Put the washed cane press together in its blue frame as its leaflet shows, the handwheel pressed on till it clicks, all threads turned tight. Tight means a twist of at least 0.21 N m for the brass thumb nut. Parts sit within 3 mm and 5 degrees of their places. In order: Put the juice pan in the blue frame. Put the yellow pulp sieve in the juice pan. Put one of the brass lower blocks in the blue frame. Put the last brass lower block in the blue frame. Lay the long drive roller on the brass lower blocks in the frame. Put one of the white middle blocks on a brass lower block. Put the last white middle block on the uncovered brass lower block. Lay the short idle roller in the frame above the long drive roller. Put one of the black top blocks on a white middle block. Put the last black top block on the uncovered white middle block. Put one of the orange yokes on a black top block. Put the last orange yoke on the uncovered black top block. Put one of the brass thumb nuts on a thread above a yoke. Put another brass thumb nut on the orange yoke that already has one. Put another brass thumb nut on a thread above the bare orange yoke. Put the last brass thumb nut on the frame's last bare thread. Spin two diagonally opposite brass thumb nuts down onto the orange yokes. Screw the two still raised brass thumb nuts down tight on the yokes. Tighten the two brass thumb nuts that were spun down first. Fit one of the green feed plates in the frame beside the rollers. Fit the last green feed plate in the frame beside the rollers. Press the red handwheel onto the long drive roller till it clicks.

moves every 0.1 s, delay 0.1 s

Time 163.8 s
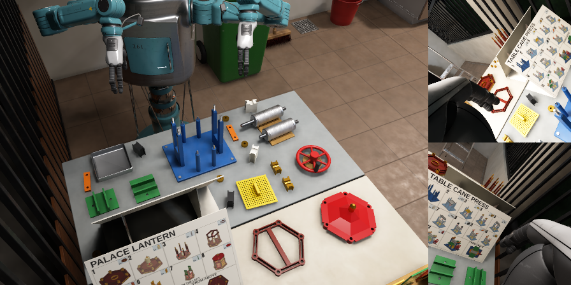C550 R424697489500600500499500400096t515488623i521606624m504606625e359674537 L524701515500600500502500600096t515512623i521394624m504394625e562697584

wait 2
L499500499
L499501498499500500500
L498502496499501501500
L497503495498501501500
L496503493498501501500e500504496
Re499501500 L495503491497501501500e499507495
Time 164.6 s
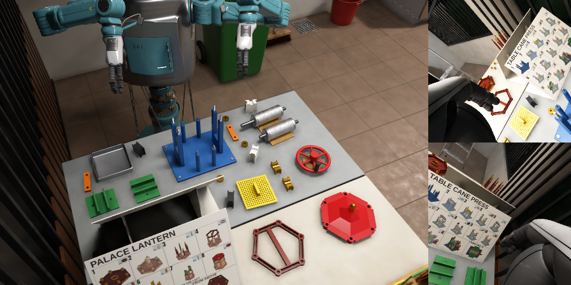C550 R424697489500600500499500400096t515488623i521606624m504606625e360674537 L523702514499600498503502600096t515512623i521394624m504394625e562698583

L494504490497502502500e498506495
L494505489496502503500e498507497
L494506489496502503500e499508497
L493507487496502503500e499510496
L492507486495503503500e499512496
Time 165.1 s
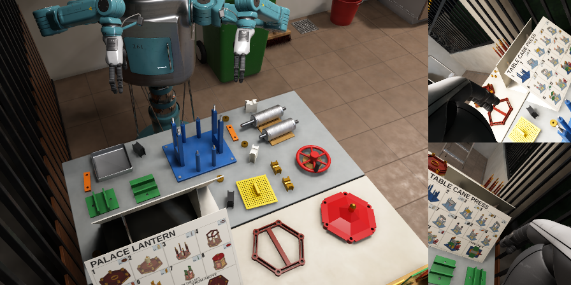C550 R424697489500600500499500400096t515488623i521606624m504606625e359674537 L520704508495600493505508600096t515512623i521394624m504394625e561701581

L492508486494502504500e499513497
L493508487494502504500e499513498
L494509487494502505500e499514499
L495510486494501505500e499515500
L496510486494500505500e500516502
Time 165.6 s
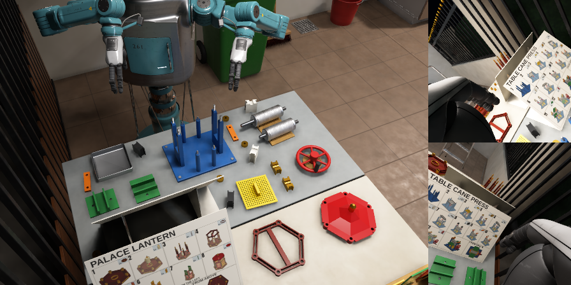C550 R424697489500600500499500400096t515488623i521606624m504606625e360674537 L516708501487598483509518598096t515512623i521394624m504394625e561708579

L497510487493500505500e499517502
L499511488493500506500e499519504
L502512489493499506500e499520507
L505512490493498506500e499519509
L507512492493498505500e499519510
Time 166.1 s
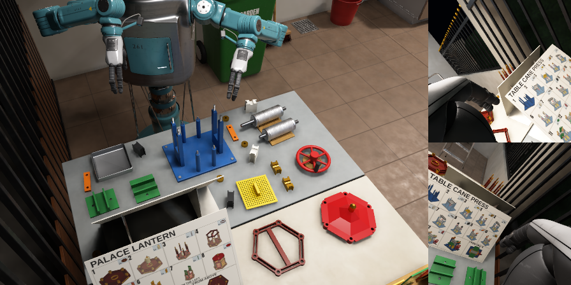C550 R424697489500600500499500400096t515488623i521606624m504606625e359674537 L515715493477593470505532595096t515512623i521394624m504394625e560719582

L510512493493497504500e499519512
L513512494493496504500e499519514
L516512496493495504500e499517516
L519513498493495503500e500515520
L521512500493494502500e500513522
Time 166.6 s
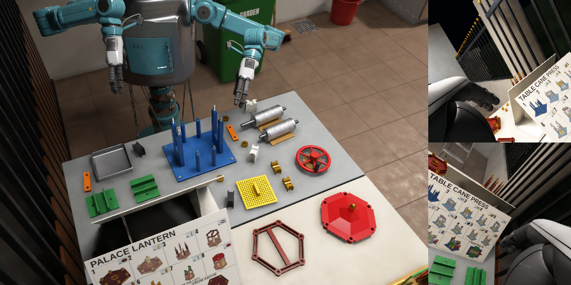C550 R424697489500600500499500400096t515488623i521606624m504606625e359674537 L520720489472586458497543590096t515512623i521394624m504394625e560727588

L524512503493494501500e499512522
L525511505494493499500e499510523
L526511506494493498500e500506525
L526509508494493498500e500503525
L527508510495494497500e499503524
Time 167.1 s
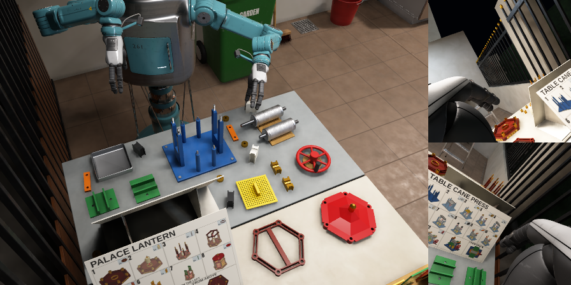C550 R424697489500600500499500400096t515488623i521606624m504606625e359674537 L533726490477580445487554583096t515512623i521394624m504394625e559733600

L527506511496494496500e499501523
L526505511496494495500e500499523
L524503512496494495500e500497522
L523502513496495494500e499495522
L521501513497496494500e499494520
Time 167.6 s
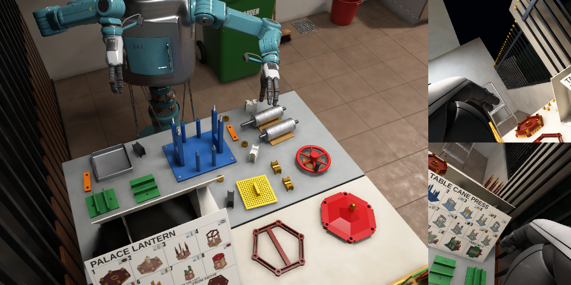C550 R424697489500600500499500400096t515488623i521606624m504606625e359674537 L549729497490576435482563576096t515512623i521394624m504394625e559733615

L519500512497496494500e499494517
L517499511498497494500e500492516
L515498511498497494500e499492515
L513498510498497494500e499493514
L511497509498498494500e499493511
